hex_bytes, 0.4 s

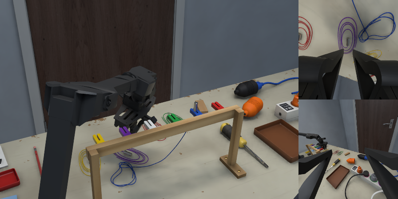R 632 422 998, -91 10 39, 40 10 91, 66. L -48 662 884, -20 97 13, -50 1 -87, 18. Camera 739, 0 53 85, 100 -1 0

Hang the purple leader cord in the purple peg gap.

80080080080080080000081D8088A87F57DD829BA2
